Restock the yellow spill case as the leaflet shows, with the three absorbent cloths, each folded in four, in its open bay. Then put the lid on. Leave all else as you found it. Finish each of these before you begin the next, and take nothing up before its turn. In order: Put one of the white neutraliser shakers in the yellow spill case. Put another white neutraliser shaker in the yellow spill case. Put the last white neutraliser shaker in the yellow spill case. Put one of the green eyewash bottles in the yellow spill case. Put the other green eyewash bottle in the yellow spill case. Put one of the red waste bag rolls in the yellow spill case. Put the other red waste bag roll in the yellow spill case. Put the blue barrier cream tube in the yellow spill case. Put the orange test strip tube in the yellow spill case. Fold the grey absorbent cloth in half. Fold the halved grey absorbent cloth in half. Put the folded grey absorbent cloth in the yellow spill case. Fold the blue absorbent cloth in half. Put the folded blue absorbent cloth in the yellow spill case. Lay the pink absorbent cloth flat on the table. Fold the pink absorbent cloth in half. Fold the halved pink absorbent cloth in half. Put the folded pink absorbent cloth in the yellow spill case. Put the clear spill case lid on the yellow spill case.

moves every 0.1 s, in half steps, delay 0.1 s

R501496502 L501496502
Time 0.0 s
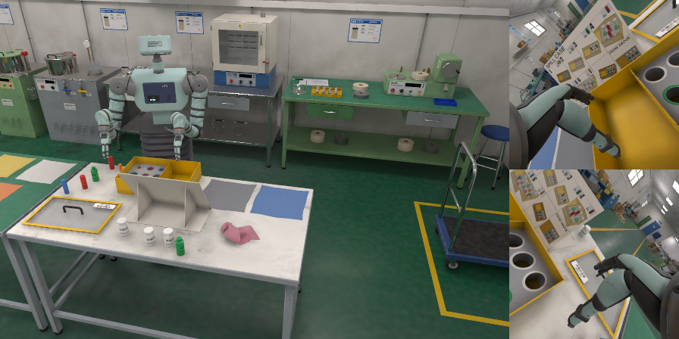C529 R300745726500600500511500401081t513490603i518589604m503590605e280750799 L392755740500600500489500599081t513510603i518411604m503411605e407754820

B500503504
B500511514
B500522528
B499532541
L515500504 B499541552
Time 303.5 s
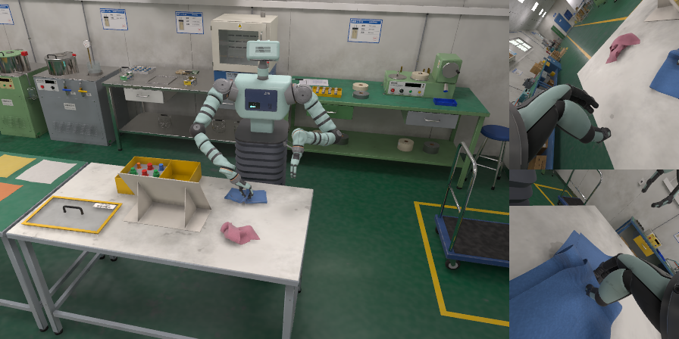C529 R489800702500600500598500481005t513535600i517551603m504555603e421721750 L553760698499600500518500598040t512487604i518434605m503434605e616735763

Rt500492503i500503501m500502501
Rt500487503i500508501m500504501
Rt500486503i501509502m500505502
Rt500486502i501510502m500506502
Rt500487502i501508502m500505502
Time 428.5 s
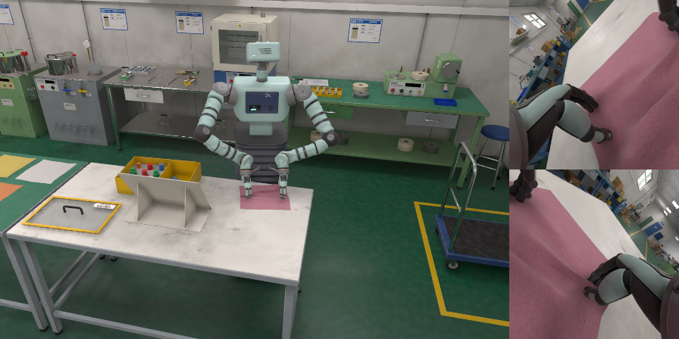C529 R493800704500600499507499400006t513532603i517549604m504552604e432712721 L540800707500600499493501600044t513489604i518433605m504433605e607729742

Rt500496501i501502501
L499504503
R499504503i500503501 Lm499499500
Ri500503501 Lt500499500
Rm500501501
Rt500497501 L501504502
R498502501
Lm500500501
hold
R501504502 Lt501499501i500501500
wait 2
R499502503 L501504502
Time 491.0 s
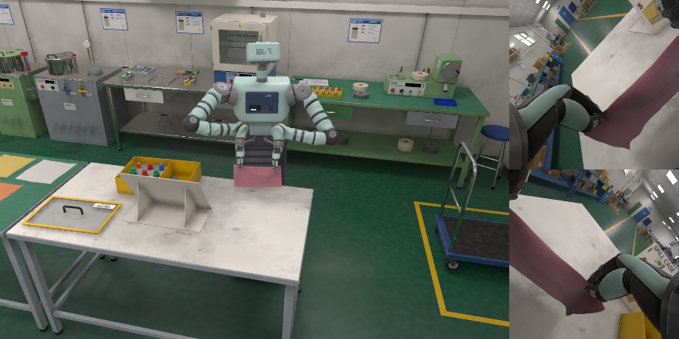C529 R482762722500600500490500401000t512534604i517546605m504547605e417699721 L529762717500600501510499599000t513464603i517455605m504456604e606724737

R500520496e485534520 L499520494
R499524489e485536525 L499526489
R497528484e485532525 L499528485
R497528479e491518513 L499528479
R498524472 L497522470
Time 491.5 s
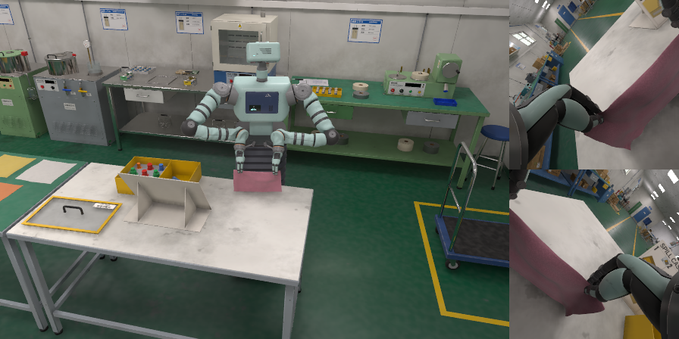C529 R482770718500600500490500401000t512534604i517546605m504547605e414707727 L529770713501600501510499599000t513464603i517455605m504456604e606724737

R496518464 L496518464
R495518462 L496518464
R496520464 L495518467
R496522469 L494522469
R498526472 L495526471e491494491
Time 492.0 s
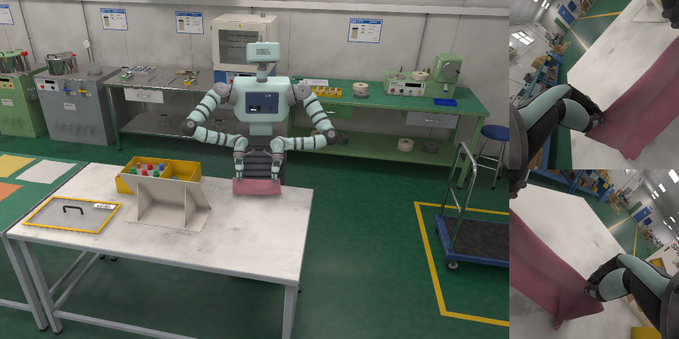C529 R481777707500600500490500401000t512534604i517546605m504547605e414706726 L528777702500600501510499599000t513464603i517455605m504456604e604723734

R497528475 L499528474
R497530475500500500500 L499530474
R497530475502500499500 L497530475501500502500
R496530473504500500500e512500492 L496530473504500500500
R496530473511500499500e514494489 L498530472511500499500
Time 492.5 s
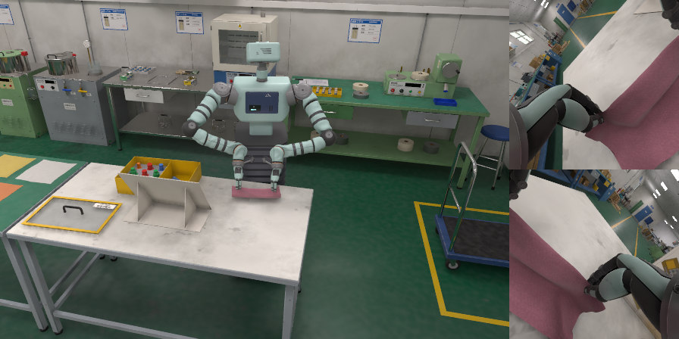C529 R480786700500600502490502401000t512534604i517546605m504547605e416707726 L527786694501600503510497599000t513464603i517455605m504456604e601723732

R497528470517500498500 L498528472517500498500
R497528470519500498500 L497528470519500498500
R497528470519500498500 L495528471519500498500
R498524472519500498500 L497524475517500498500
R499520479516500497500 L496518478513500500500i499520489
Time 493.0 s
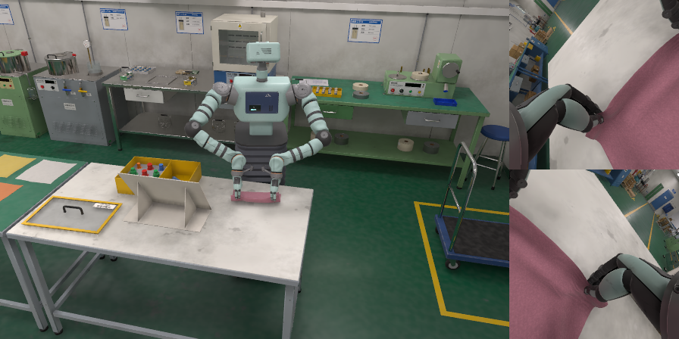C529 R479795692501598520490520403000t512534604i517546605m504547605e420706723 L526794687502598520510480597000t513464603i517455605m504456604e593722728

R499514485510500497500 L498514483511500499500
R499508489506500499500 L500508491507500501500
L501502497503500501500
hold
hold
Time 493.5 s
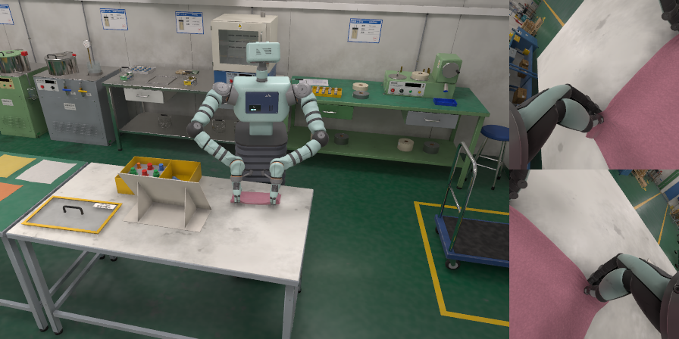C529 R479797689503597526490526404000t512534604i517546605m504547605e422706722 L526797684502597526510474596000t513464603i517455605m504456604e590721727

hold
R499498494t504527485i500482491m500490495 L499498494t503475487i499518491m500507497
R498498486t502516493i500490496m500495497 L498498486t502486494i499510496m500502499
R498496486t501496500i501504500m500505500 L499494485t500506501i500495500m500492501
R498492486t500495501i501503501m500503501 L500492487t500506501i501497500m500495501
R499488489t500488501i501509501m500508501 L498488487t500513501i501491500m500489501
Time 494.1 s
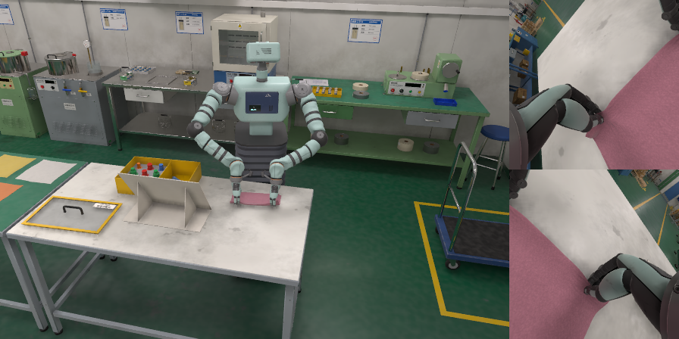C529 R478797686503597526490526404001t513534604i517547605m503548605e423706721 L526797681502597526510474596000t513465603i517453605m504453604e588721726

R500484491t500493501i501505501m500503501 L497484490t500508501i501496500m500497500e494486487
R499480494t500491500i500507500m500507500 L499480494t500509500i500492500m500493500e497486488
R500480496t500499500i500501500m500500499 L501480497t500503500i500498500m500498500
R501480497t500495500i500505500m500505500 L501480497t500507500i500493500m500493500
R500480500t500499500i500501500m500501500e501484493 L502480499t500503500i500497500m500497500
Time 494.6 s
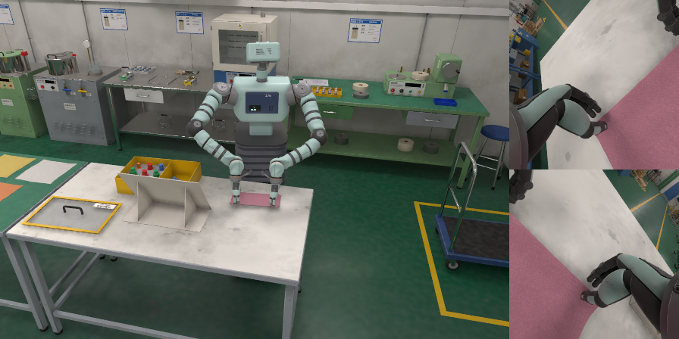C529 R478793683503597526490526404019t512524605i518555606m503555605e422703720 L525793678502597526510474596019t513476604i518445605m503445605e588718724

R498480501t500493500i500507500m500507500 L500480500t500508500i500492500m500493500
R500480500t500499500i500501500m500501500 L500480500t500502500i500498500m500498500
R501480502t500494500i500506500m500506500 L501480502t500507500i500493500m500493500
R501480502t500493500i500506500m500506500 L501480502
R501486502 L501486502
